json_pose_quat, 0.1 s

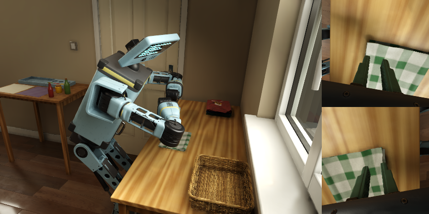R 310 -35 837, 0 0 -100, -99 12 0, 22. L 337 135 837, -1 0 -100, 99 -14 -1, 22. Base. Camera 427 -1261 1508, -10 92 -37, 99 12 3
{"right": {"position": [0.310, -0.035, 0.837], "rotation": [0.000, 0.662, -0.749, 0.002], "gripper": 0.022}, "left": {"position": [0.337, 0.135, 0.837], "rotation": [0.002, -0.757, -0.654, 0.002], "gripper": 0.022}, "base": [0.000, 0.000, 0.000]}

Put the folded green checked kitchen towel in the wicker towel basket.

{"right": {"position": [0.325, -0.036, 0.837], "rotation": [0.004, 0.662, -0.749, -0.004], "gripper": 0.026}, "left": {"position": [0.352, 0.131, 0.837], "rotation": [0.006, -0.757, -0.654, 0.005], "gripper": 0.026}}
